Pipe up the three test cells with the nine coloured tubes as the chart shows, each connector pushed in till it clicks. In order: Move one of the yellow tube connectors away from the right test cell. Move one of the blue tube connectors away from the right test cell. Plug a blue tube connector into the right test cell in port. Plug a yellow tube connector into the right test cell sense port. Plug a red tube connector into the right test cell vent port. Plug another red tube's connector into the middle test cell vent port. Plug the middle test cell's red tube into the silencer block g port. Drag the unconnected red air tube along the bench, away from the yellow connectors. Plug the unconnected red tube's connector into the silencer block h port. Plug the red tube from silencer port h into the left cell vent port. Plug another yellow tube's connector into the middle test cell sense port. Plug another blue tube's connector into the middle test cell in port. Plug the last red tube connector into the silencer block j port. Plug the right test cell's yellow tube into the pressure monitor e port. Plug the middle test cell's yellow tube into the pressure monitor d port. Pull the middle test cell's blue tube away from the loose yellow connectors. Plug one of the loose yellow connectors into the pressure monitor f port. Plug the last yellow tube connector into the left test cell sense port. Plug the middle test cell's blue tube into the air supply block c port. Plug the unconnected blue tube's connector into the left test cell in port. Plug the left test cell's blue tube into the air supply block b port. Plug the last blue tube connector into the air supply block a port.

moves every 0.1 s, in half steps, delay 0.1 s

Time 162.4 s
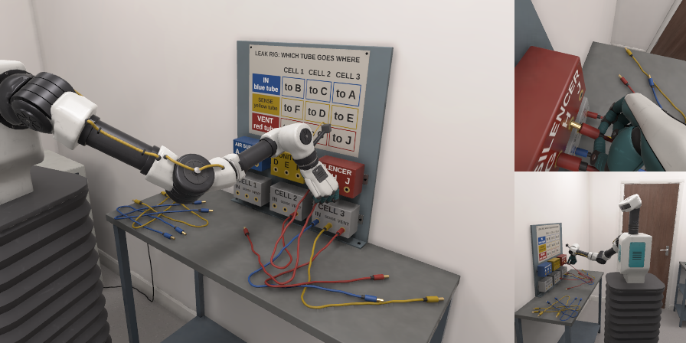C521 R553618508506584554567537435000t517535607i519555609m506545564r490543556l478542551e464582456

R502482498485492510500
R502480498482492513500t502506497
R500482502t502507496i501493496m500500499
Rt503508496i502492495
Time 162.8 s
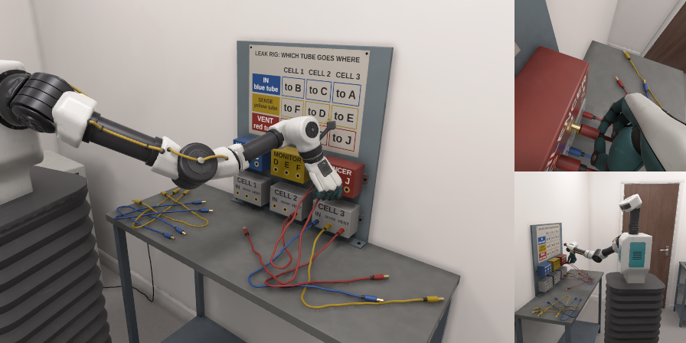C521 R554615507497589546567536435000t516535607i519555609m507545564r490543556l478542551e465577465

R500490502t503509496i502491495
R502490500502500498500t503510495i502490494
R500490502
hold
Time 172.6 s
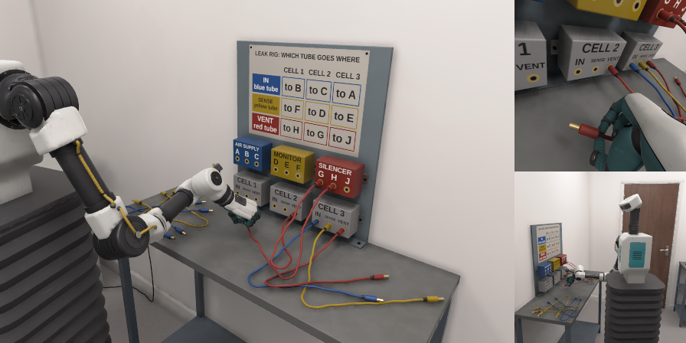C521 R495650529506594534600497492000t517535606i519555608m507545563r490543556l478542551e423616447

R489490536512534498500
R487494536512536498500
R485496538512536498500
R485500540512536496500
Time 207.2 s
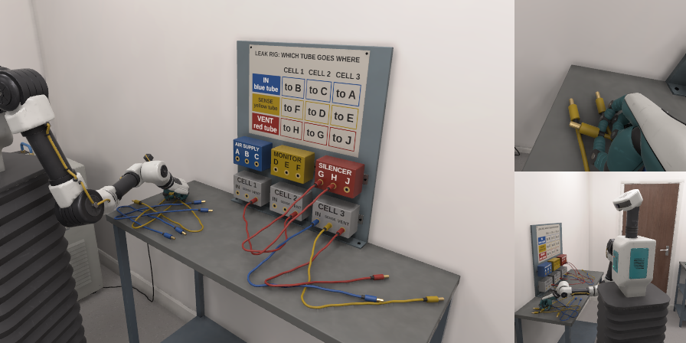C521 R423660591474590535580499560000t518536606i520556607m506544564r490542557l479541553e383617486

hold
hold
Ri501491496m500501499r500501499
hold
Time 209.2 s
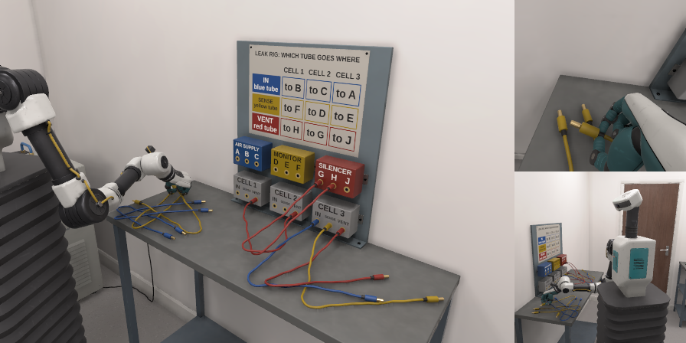C521 R430648586481590538586497551000t518536606i519556608m506545563r490543556l478542551e389615480

R549442463504538487500i501495498
R552452465506538487500t500506497i501494497
R554464464506538487500t501507497
R559472461507540489500i502493496m500500499
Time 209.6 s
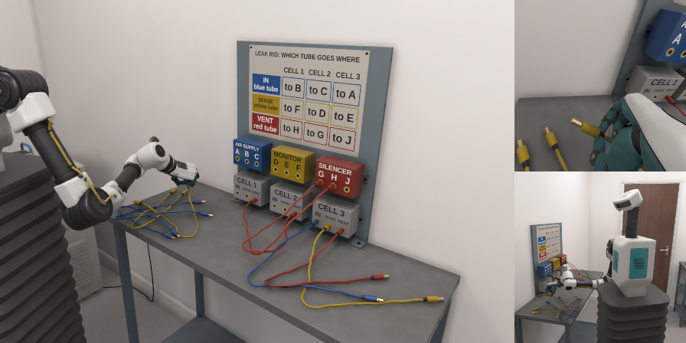C521 R442638579500589545596487526000t517536606i519555608m506545563r490543556l478542551e394612474

R563482459505540489500
R569488456505538489500i501493496
R572494450504538487500i500494497
R573496445504540487500t500504498i500496498
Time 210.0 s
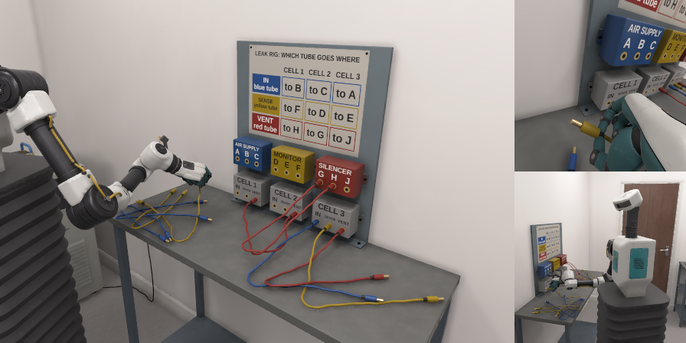C521 R457635569519587546598480499000t518536606i519555608m506545562r490543556l478542551e399608471

R574496439507540489500
R576494437507540489500m500500501
R579494430507540489500
R579494428509538491500t500506498
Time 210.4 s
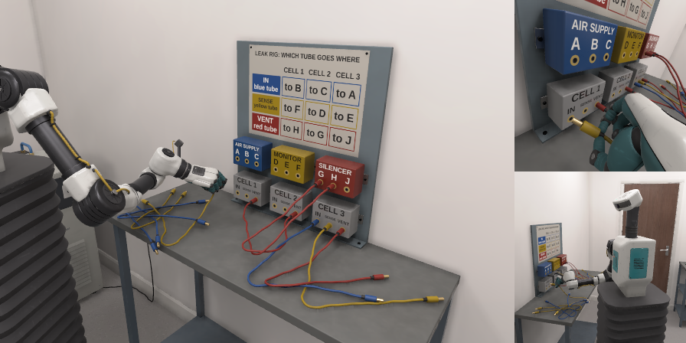C521 R474635556537583542592473471000t518536606i519555608m506545563r490543556l478542551e406603467

R583496426509536493500t500505498
R585502426510532497500
R587510429512528502500
R588520435515522506500
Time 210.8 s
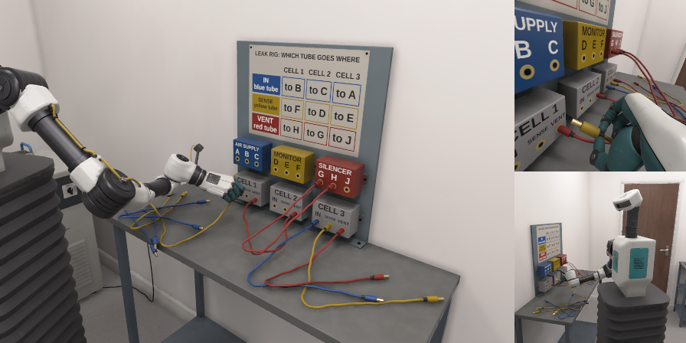C521 R492636541548579538582475449000t517536606i519555608m506545563r490543556l478542551e415593463

R590530439516518512500t501506497i501495497
R589536443518512516500t501507497i501494497
R584540450521508519500t501508496i501493496
R573546462521506519500t501509496i501492496m500500499
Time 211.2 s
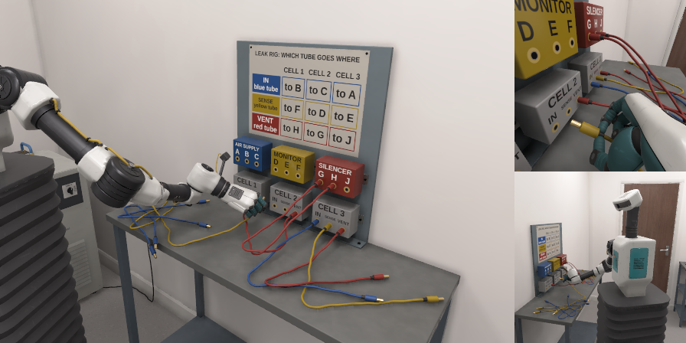C521 R510644529544578544579491439000t518536606i519555608m506545563r490543556l478542551e421587463

R551548489516504512500t501510495i501491495
R526544511507502505500
R506526515
Rt501509495
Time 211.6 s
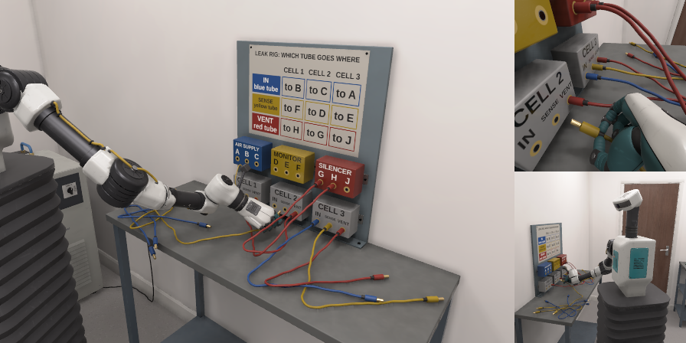C521 R518652529540577549577500437000t518536606i519555608m506545562r490543556l478542551e419593472

Rt500506497i501494497
Rt501504498i501496498
Rm500500501
hold
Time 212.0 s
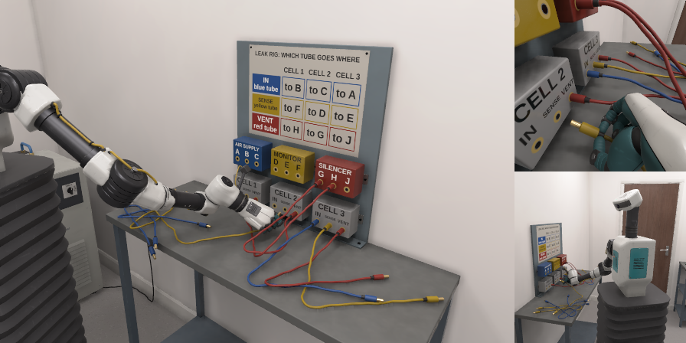C521 R518653529540577549578499437000t518536606i519555608m506545563r490543556l478542551e419593472

Rt500505498
R496496503
hold
hold
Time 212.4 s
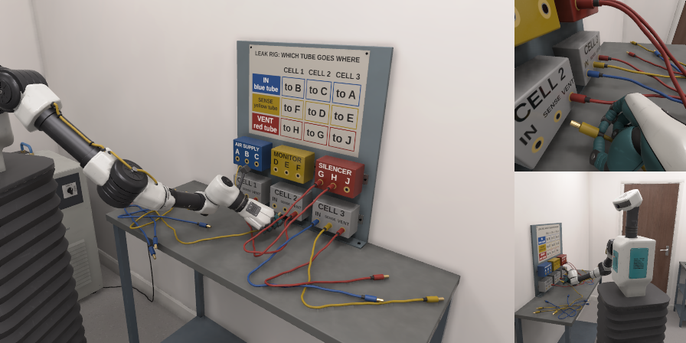C521 R518653529540577549578499437000t518536606i519555608m506545563r490543556l478542551e419593472

hold
R507498507506500497500
R514500516510500497500
R517502518509502495500
R512500516507502495500
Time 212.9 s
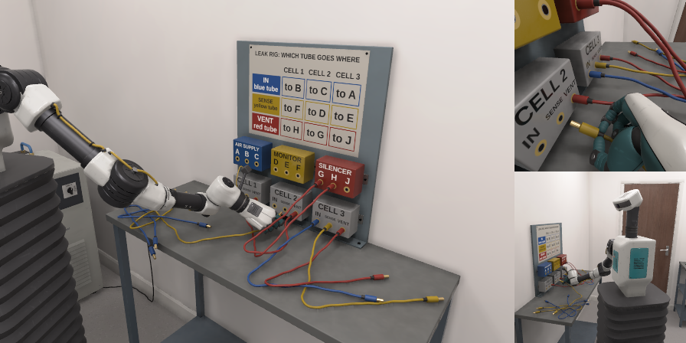C521 R520653531542575552577501437000t518536606i519555608m506545563r490543556l478542551e418595477

R508498513
R505496509t501506497i501495497
R503496508t501507497i501494497
R503494508t501508496i501493496
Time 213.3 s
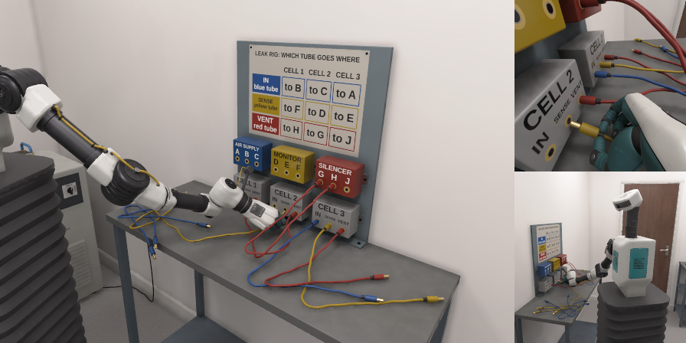C521 R522654533543573553577501436000t518536606i519555608m506545563r490543556l478542551e418595481

R503488508495500505500t501509496i502492496
R501480506486500512500t501510495i502491495m500500499
R498476502476498519500
R496474503473498522500
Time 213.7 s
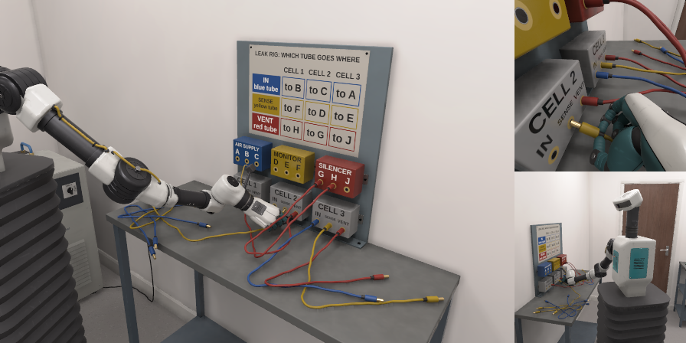C521 R522652533540578548576502435000t518536606i520555608m506545563r490543556l478542551e419594483

R499474504478498517500
R499476504487498508500
R501476504490496503500
R501476506492496503500
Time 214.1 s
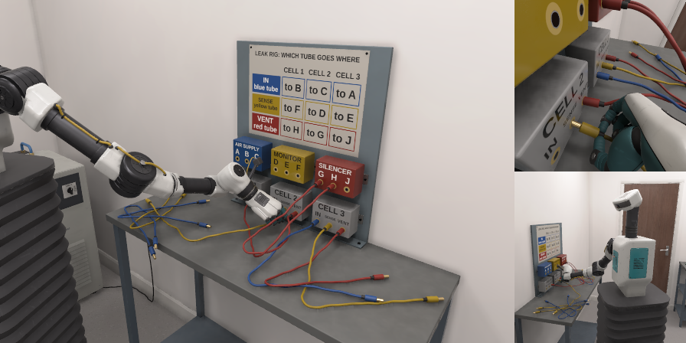C521 R522650533531587539576502435000t518536606i519555608m506545562r490543556l478542551e421592486

hold
hold
hold
R506476511
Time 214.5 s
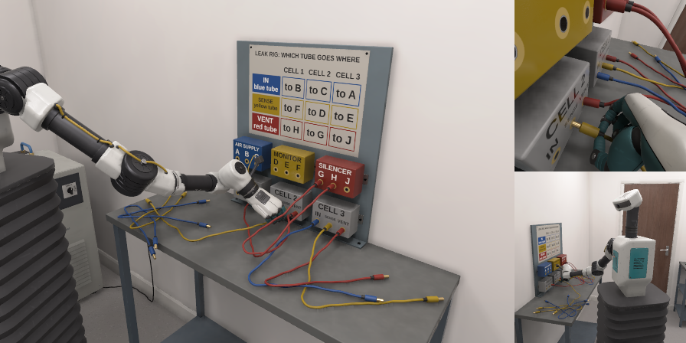C521 R522650533529588537576502435000t517536606i519555608m506545562r490543556l478542551e421591487

R508472517
R509472521
R509474523
R510474525
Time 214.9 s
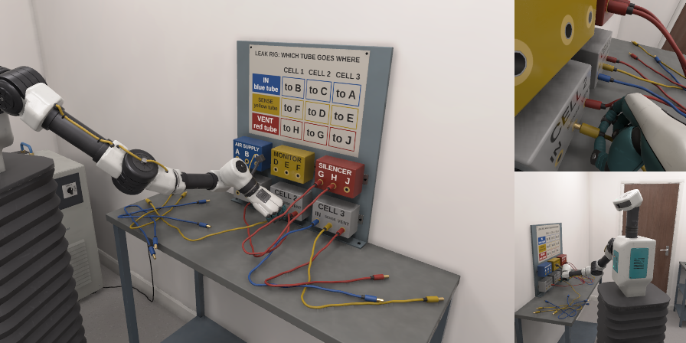C521 R522649534529588537576503435000t517536606i519555608m507545562r490543556l478542551e421591490

R507476523
R508476525
R508478527
R508480525
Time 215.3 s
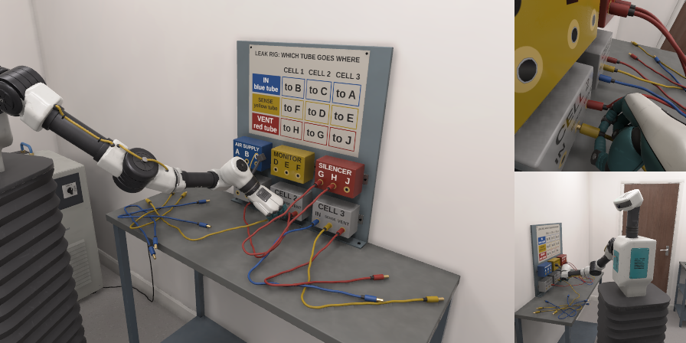C521 R523649535529588537575503434000t516537606i519556608m507545562r490543556l478542551e421591492

hold
R509480523
hold
hold
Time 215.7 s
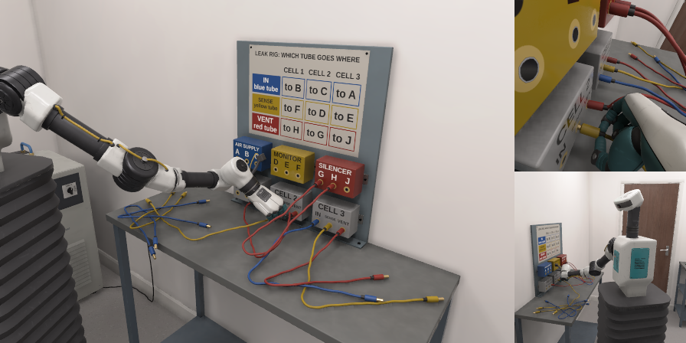C521 R523649535530588536575502433000t516537606i519556608m506545562r490543556l478542551e421591493

hold
R507476523
R505474522
R505472522
R505474523
